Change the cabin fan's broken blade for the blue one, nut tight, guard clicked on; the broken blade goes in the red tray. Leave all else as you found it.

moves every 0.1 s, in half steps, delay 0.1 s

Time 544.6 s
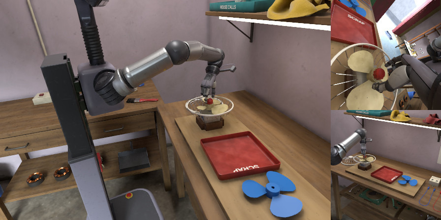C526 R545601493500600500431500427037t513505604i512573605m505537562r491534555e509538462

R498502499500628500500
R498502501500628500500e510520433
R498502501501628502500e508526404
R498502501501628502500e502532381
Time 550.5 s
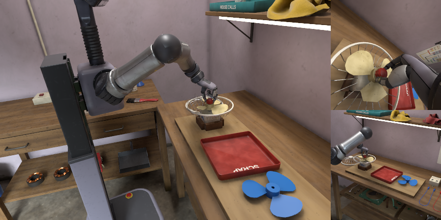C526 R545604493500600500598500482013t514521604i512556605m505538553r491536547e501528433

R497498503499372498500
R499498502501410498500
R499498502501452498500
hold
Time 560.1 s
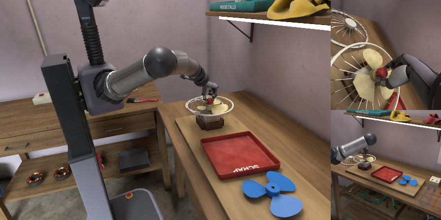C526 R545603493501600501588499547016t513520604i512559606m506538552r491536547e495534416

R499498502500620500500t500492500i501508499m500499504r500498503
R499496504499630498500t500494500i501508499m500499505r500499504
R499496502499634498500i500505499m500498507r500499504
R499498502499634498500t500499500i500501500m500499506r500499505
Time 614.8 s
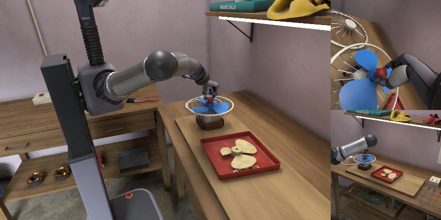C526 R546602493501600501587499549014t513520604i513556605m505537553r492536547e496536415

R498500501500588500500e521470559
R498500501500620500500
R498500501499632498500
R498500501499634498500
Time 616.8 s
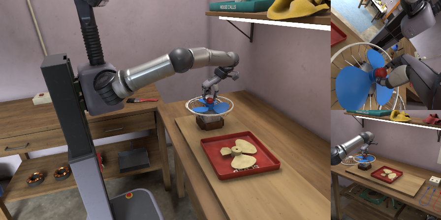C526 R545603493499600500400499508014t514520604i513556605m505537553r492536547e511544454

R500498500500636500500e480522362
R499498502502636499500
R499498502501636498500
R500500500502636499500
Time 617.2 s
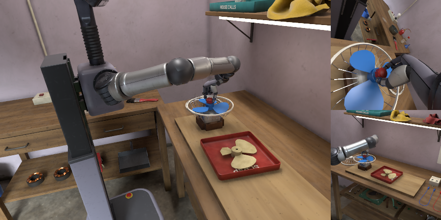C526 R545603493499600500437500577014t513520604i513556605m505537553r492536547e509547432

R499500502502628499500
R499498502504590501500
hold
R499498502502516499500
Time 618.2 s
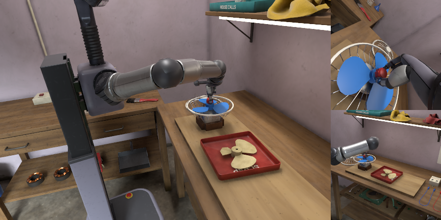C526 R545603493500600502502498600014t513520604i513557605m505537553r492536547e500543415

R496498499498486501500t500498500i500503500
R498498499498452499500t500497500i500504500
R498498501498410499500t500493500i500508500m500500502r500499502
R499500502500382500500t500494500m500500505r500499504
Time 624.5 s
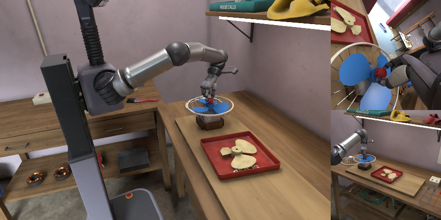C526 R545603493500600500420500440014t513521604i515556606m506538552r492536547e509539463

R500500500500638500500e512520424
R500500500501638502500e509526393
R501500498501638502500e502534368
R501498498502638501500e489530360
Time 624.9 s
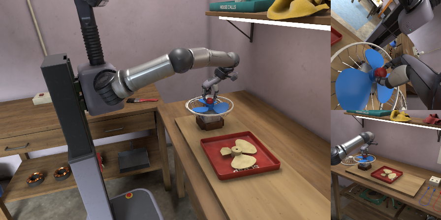C526 R545603493500600499401500517014t516520604i515556606m506538552r492536547e511543452

R499498498502638499500
R499498498502638499500
R498498499500638500500
R498498499502636501500
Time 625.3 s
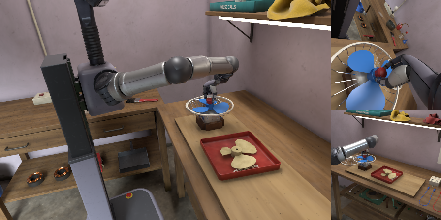C526 R546603493500600499444501583014t515521604i515556606m506538552r492536547e508546430

R496498499504612501500
R496498499504568501500
hold
R496498501500510500500
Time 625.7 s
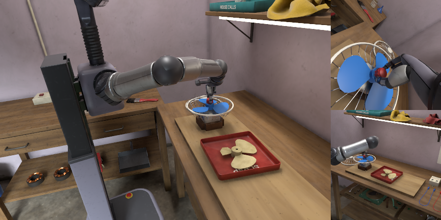C526 R546603493500600501499499600014t515521604i515556606m506538552r492536547e500541417

hold
hold
hold
R494498500500498500500t503515496i501484495
Rt501505499i500494499
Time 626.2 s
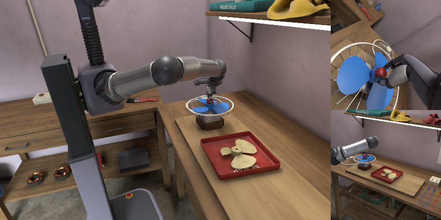C526 R546603493500600500502500600014t515521604i515556606m506538552r492536547e499541417

R496498499500496500500t500499500i500501500
R496498501500488500500t501498500i501502500
R496500501500452500500t501497500i501503500
R498500501499410498500t501496500i501503500
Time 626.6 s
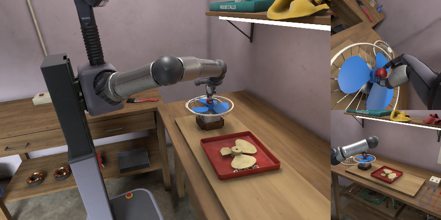C526 R545603493499600500497500600017t515519605i514559606m506538552r492536547e500541417

R498500501500380500500t499493500i500509499m500499504r500499504
R499498502502370499500t498494500i498507499m500498506
R497498505502366499500t498496500m500499507r500500505
R497498503502366499500t498499500i498501500m500500506r500499505
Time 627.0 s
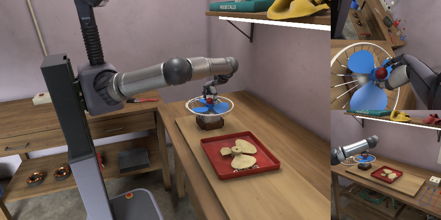C526 R546603493500600500435500576026t514512605i514567605m506536557r492535550e507546428

R497498503500364500500
R496498501500366500500m500500503r500499503
R496498501498366501500
R496496501498366501500
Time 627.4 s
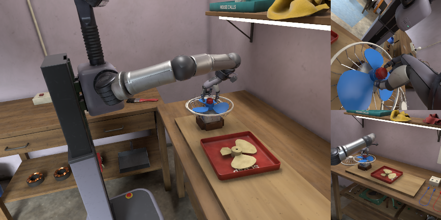C526 R545603493500600501400500505027t513512605i513567605m506537562r492534555e513549447

R496496501498366501500e490470567
R497496503500366500500e479442556
R496496501499366498500e473424543
R498498499499366498500
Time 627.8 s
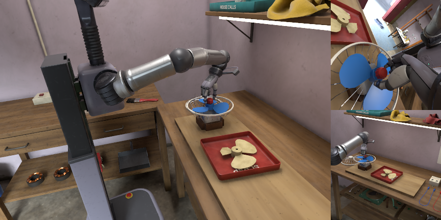C526 R545603493500600500427500432027t513512605i513567605m506536562r492534555e512545459

R497498497498366501500e473436493
R498498499498366501500
R498498501500366500500
R498498501500366500500
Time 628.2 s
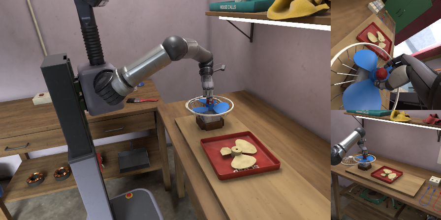C526 R545603493500600500498500400027t513512605i513567605m506536562r492534555e507533460

R498498501500366500500
R496498501500366500500
R496498501500366500500
R497498503500366500500
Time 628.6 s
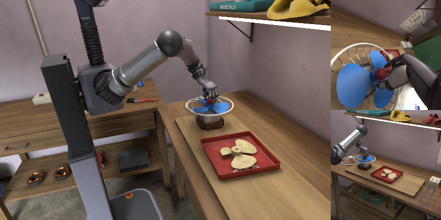C526 R546603493500600500571500430027t513512605i513567605m506536562r492534555e503527448

R497498503499366498500
R496498501499366498500
R496498501499366498500
R498498501499372498500
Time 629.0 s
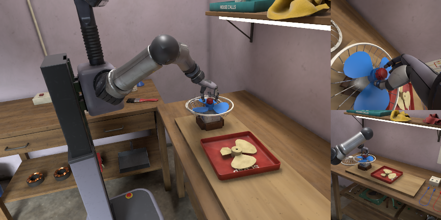C526 R545603493500600500600500502027t513512605i513567605m506536562r492534555e499528429

R499498502501410498500
R501496504501452498500
hold
hold
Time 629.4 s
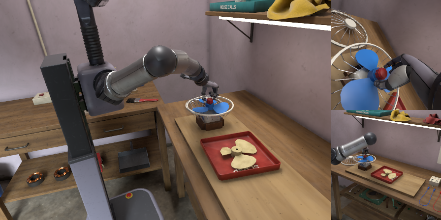C526 R545603493501600501587499549027t513512605i513567605m506536562r492534555e495534416

R498500501
hold
Rt500505500i500495500
hold
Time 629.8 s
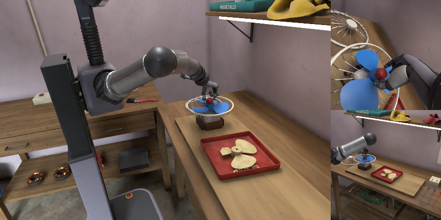C526 R545603493501600501587499550027t513512605i513567605m506536562r492534555e495534416

Rt500505500i500495500
Rt500504500i500494500
Rt500504500i500495500
Rt500504500i500494500
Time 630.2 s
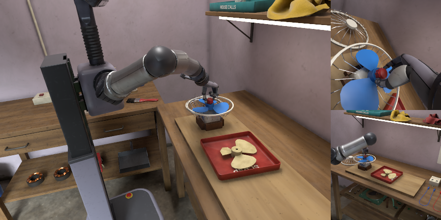C526 R545603493501600501587499550018t513518605i513560605m506536562r492534555e495534416

Rt500504500i500494500
Rt500501500i500498500
Rt500508498i501491497m500500499r500500499
Rt501516496i503484495m500500497r500500497
Rt501520494i503480493
Rm500500497
R498498501500524500500t502520494i503480493m500500497r500500498
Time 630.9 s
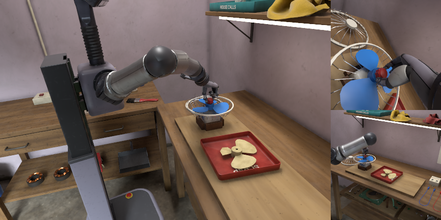C526 R545603493500600500587499550013t513521604i513557605m506537560r492534552e495534416

R498498501501568502500r500500498
R498498501500606500500m500500497r500500498e523466574
R499498502500626500500
R499498502499634498500m500500497r500500498
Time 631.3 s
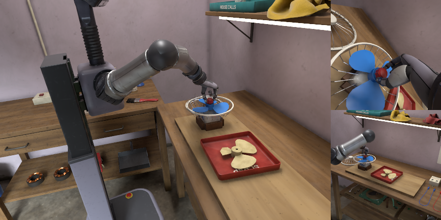C526 R545603493500600500599500511013t513521604i514557605m506537556r492534550e497530422

R497498503499636498500
R497498503499636498500
R497498503500636500500m500501498r500501498
R496498501500634500500
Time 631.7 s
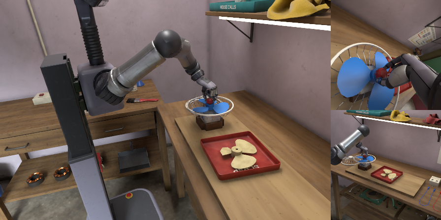C526 R545603493500600500577500436013t512521604i514557605m506537554r492534549e502526442

R497498503498634501500
R497498503498634501500
R497498503498634501500t504520494r499501500
R497498503500634500500
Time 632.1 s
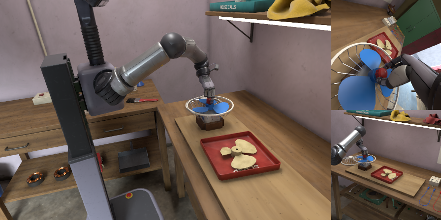C526 R545603493500600500506500400013t512521604i514557605m506538553r492535547e506530457

R497498503500634500500
R497498503500634500500
R499498502500634500500
R499498502500634500500
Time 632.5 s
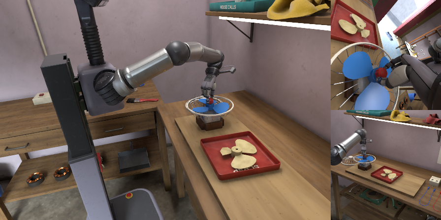C526 R545603493500600500433500426013t513521604i514557605m506538553r491536547e509539462

R499498502500634500500
R498498501500636500500e509514429
R498498501500636500500e506520398
R498500501501636502500e499530373
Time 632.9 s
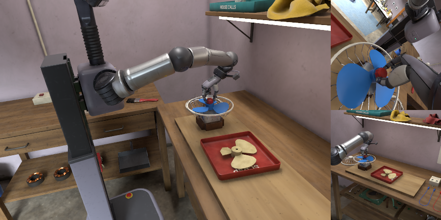C526 R545603493500600500400500498014t513521604i514557605m506538553r491536547e511543456

R498498501501634502500e488532364
R498498501501636502500
R498498501500636500500
R498498501500636500500
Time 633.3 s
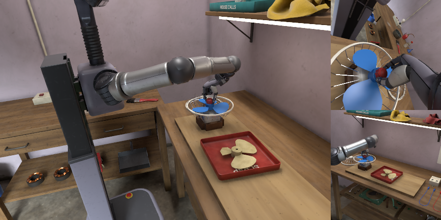C526 R545603493500600500429500571013t513521604i514557605m506538553r491536547e510547434

R498498501500636500500
R498498501502610501500e453482428
R496498501502568501500
hold
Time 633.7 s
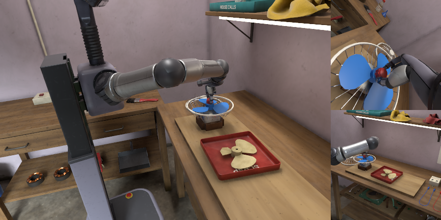C526 R545603493500600500495500600013t513521604i514557605m506538553r491536547e501544418

R497498503500508500500
hold
Rt505520494
Rt503515496i501485496
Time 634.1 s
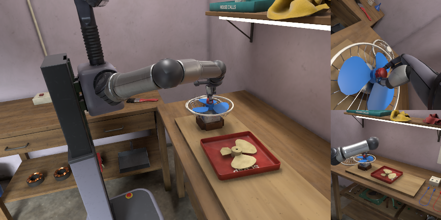C526 R545603493499600501502499600014t513521604i514557605m506538553r491536547e500543415

R498498501t501505499i500495499
R498498501500498500500t499499500i500501500
R498498501500496500500t499498500i501502500
R498498501500488500500t500497500i501503500
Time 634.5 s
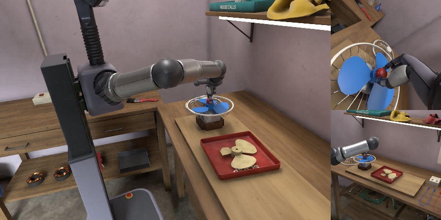C526 R545603493499600501501499600016t513519605i513558606m506538553r491536547e500543416

R498498501499452498500t500496500i501504500
R498498501499410498500t500493500i500508500m500499504r500499504
R499500502500380500500i499506500m500500505
R499500504500368500500t500496500m500500505r500499504
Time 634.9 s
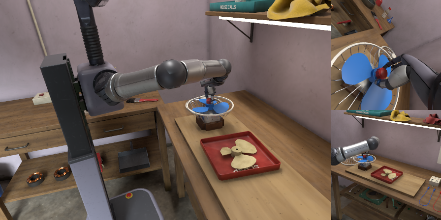C526 R545603493500600500469500595024t513514605i514564606m506537554r491535549e503545419

R497498505500366500500t500499500m500500505r501499504
R497498503500366500500m500500504r501499504
R496498501500366500500m500499504
R496498501500366500500r500500502
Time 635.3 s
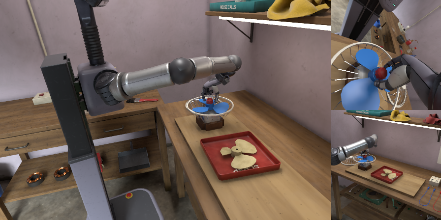C526 R545603493500600500410500544027t513512605i513566605m506537560r492534554e511549437

R496498501500366500500
R496498501498366501500e500490579
R496496501498364501500e489462570
R497496503500364500500e479438558
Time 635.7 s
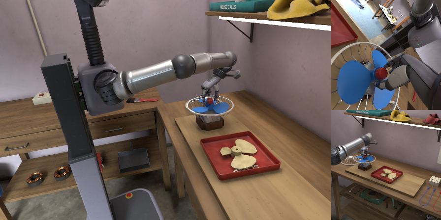C526 R545603493500600500406500466026t513512605i513566605m506536562r492534555e513549454

R496496501500366500500e470424542
R496498499500366500500e465420524
R498498499498366501500
R498498499498366501500
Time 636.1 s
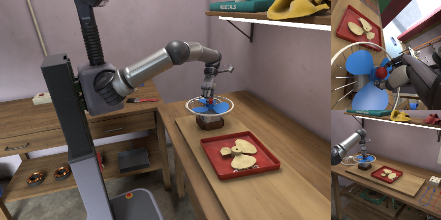C526 R545603493500600500460500408026t513512605i513566605m506536562r492534555e509538462

R498498501500366500500
R498498501500366500500
R496496501500366500500
R496496501500366500500
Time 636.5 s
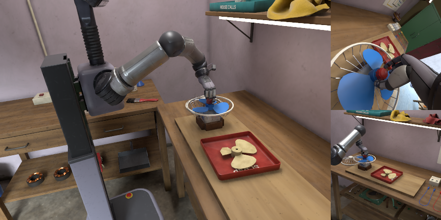C526 R546603493500600500538500408026t513512605i513566605m506536562r492534555e505529456

R496498501500366500500
R496498501500366500500
R496498501500366500500
R499498502501366498500
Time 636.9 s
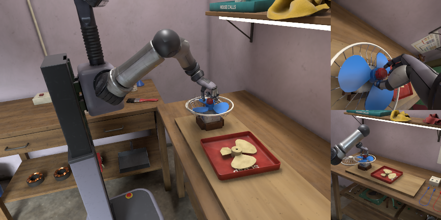C526 R545603493500600500593500463026t513512605i513566605m506536562r492534555e501525440

R499500502501366498500
R499500502501374498500
R499498502501410498500
hold
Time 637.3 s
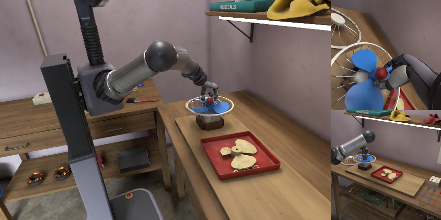C526 R545603493500600500592500538026t513512605i513566605m506536562r492534555e496531420

R499496502499484498500
hold
hold
hold
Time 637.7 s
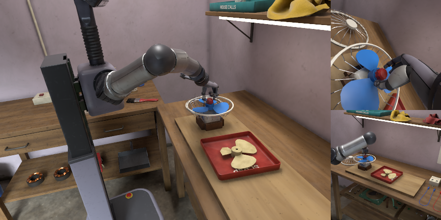C526 R545603493501600501587499550026t513512605i513566605m506536562r492534555e495533417

hold
Rt500504500i500496500
Rt500505500i500495500
Rt500505500i500495500
Rt500505500i500494500
Rt500505500i500494500
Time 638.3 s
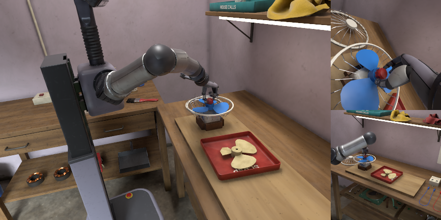C526 R545603493501600501587499550020t513516605i513561606m506536562r492534555e495533417

Ri500494500
Rt500505500i500499500
Rt500504499i500495499
Rt501511497i502487496m500500498r500500498
Rt502518494i503480493m500500497
R498500501500506500500t502519494i503479493r500500497
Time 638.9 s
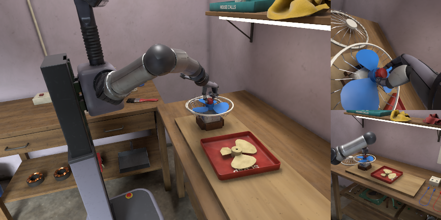C526 R545603493501600501587499550014t513521604i513557605m506536561r492534554e495533417

R498500501500544500500t502520494m500500497
R498500501499588502500m500500497r500500498
R498498501498620501500t501519494r500500498
R498498501500632500500m500500497r500500498
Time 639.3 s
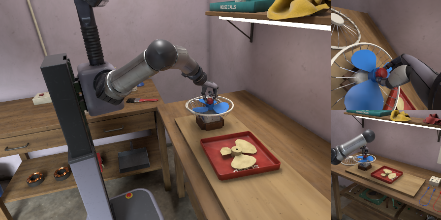C526 R545603493499600500598501521013t513521604i513557605m506536557r492534552e496530421

R498498501499634498500
R498498501499636498500m500500497r500500498
R498498501499636498500
R496500501499636498500
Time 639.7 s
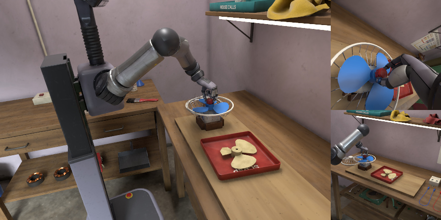C526 R546603493500600500583500444013t512521604i513556605m506536554r492534550e500524440

R496500501500634500500t502520494m500501499r500501498
R496498501498634501500
R496498501499634502500
R494498502500634500500
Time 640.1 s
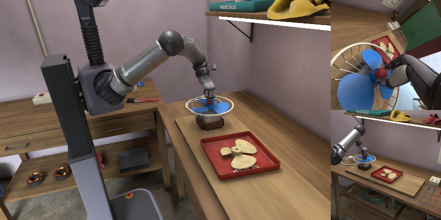C526 R546603493500600500516500401013t512521604i513556605m506537553r492535548e504528456

R494500502500634500500r500501499
R496498501500634500500
R496498501500634500500
R496498501500634500500
